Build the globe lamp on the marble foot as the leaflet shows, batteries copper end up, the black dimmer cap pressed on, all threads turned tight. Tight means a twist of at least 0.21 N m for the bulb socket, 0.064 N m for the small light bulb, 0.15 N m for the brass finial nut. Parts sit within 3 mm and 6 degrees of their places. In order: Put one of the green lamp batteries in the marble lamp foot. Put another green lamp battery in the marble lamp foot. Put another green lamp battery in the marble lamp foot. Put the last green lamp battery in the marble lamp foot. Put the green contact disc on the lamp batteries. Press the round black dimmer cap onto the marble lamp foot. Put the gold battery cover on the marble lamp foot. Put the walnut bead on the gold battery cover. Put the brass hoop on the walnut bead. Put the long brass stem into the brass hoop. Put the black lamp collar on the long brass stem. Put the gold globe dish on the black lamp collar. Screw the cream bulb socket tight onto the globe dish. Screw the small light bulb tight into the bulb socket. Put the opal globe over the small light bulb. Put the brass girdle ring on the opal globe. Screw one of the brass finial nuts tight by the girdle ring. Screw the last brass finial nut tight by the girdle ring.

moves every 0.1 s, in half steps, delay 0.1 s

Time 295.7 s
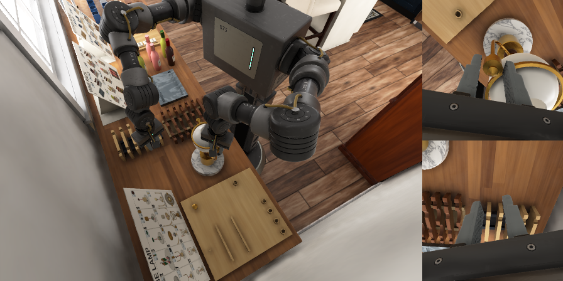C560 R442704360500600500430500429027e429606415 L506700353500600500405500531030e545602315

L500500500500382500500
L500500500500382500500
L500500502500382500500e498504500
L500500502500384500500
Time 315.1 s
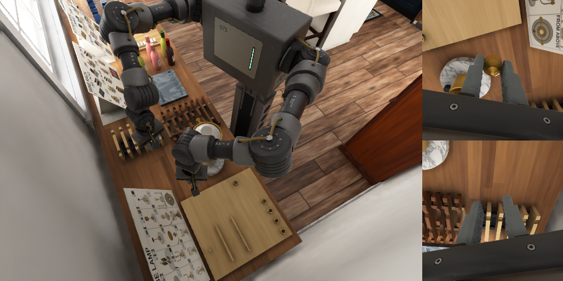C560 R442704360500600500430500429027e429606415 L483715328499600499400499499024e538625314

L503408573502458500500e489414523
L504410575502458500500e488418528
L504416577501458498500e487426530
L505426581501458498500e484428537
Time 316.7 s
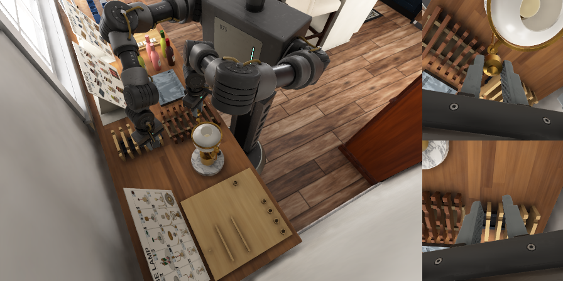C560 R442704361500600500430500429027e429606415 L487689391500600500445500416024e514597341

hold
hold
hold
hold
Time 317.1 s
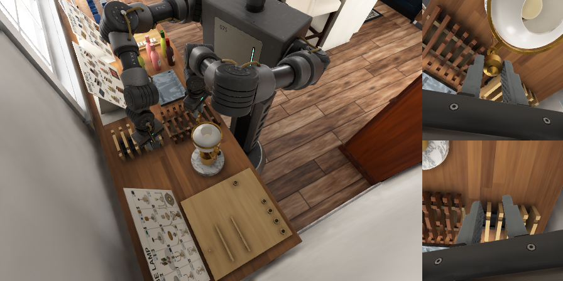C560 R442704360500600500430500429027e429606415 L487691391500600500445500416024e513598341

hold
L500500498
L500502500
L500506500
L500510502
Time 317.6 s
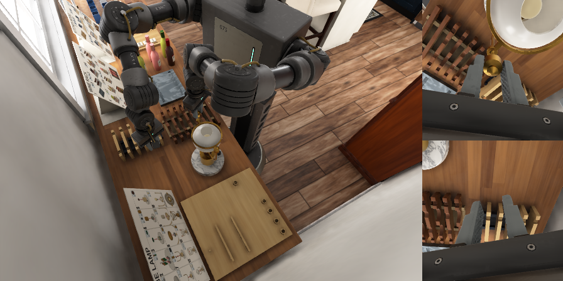C560 R442704360500600500430500429027e429606415 L487691391500600500445500416024e513598341

L500510500
L500510500
L500510500
L500510502
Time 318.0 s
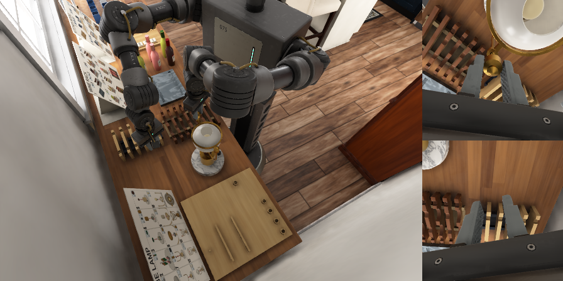C560 R442704360500600500430500429027e429606415 L487693391500600500445500416024e513600341

L500510502
L500510500
L500510500
L500510500
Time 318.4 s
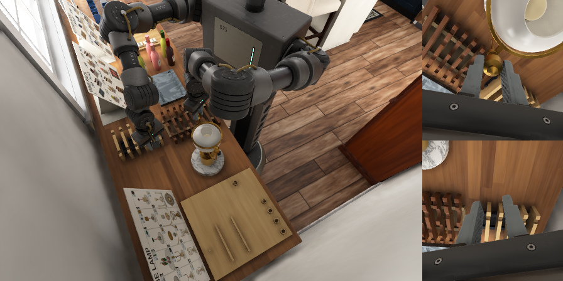C560 R442704360500600500430500429027e429606415 L487695391500600500445500416024e512601341

L500510500
L500508500
L500506500
L500504500
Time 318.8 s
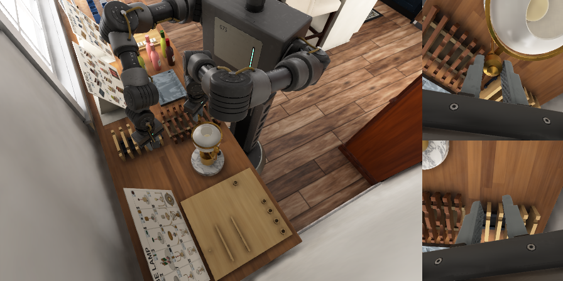C560 R442704360500600500430500429027e429606415 L487697391500600500445500416024e511603341

L500504500
L500506502
L500508502
L500506500
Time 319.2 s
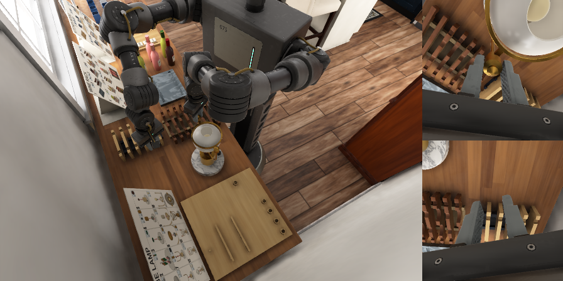C560 R442704360500600500430500429027e429606415 L487698391500600500445500416024e511604341

L500502500
hold
hold
L500502500500522500500
L500502500500548500500
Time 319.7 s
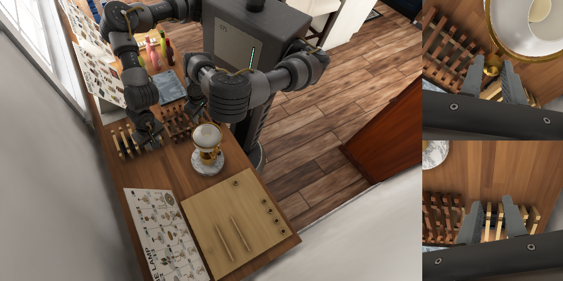C560 R442704361500600500430500429027e429606415 L487699391500600500445500416024e511604341

L500502500500578500500
L500502500500600500500e499490506
L500502500500614500500
L500502500500616500500
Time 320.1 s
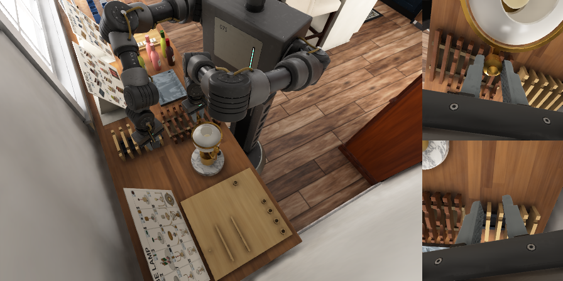C560 R442704360500600500430500429027e429606415 L487699391500600500413500450024e511603342

L500502500500618500500
L500502500500618500500e499488506
L500502500500618500500
L500502500500616500500
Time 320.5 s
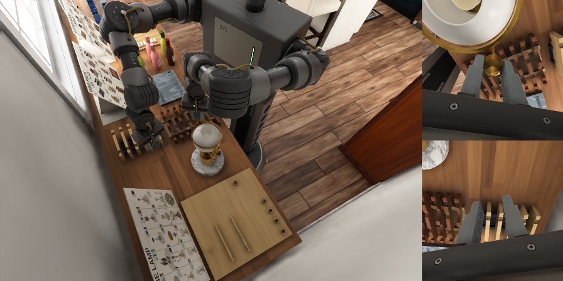C560 R442704360500600500430500429027e429606415 L487699391501600500404501527024e511601343

L500502500502616500500e501488506
L500500500502618500500
L500500500500616500500
L500500500500616502500
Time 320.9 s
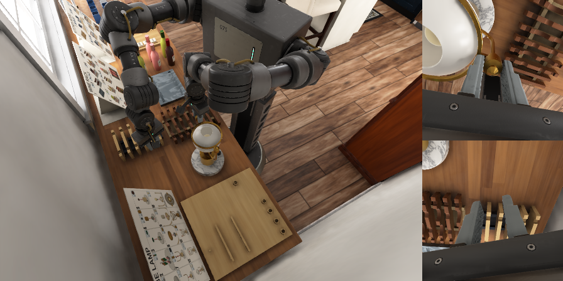C560 R442704360500600500430500429027e429606415 L487699391501600500452500588024e511599344

L500500500502616501500
L500500500502616500500e501488506
L500500500500616500500
L500500500500616500500
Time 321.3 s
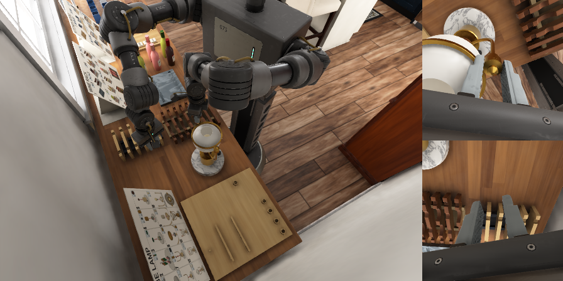C560 R442704360500600500430500429027e429606415 L487699391500600500529500596024e511597345

L500500500500614500500
L500500500500616500500e501488506
L500500500502616500500
L500500500502616500500
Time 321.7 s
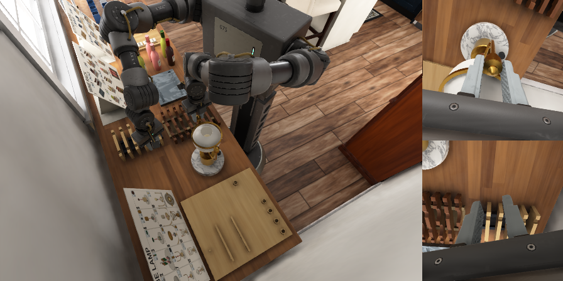C560 R442704360500600500430500429027e429606415 L487699391500600500589500546024e511595346

L500500500500616500500e500488508
L500500500500616500500
L500500500500614500500
L500500500500612500500e500488508
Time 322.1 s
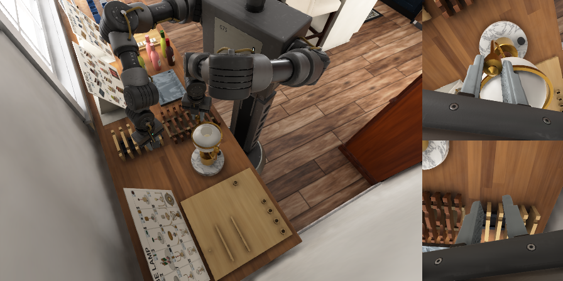C560 R442704360500600500430500429027e429606415 L487699391500600500595500469024e511593348

L500500500500594500500
L500500500500570500500
L500500500500538500500
L500500500500516500500
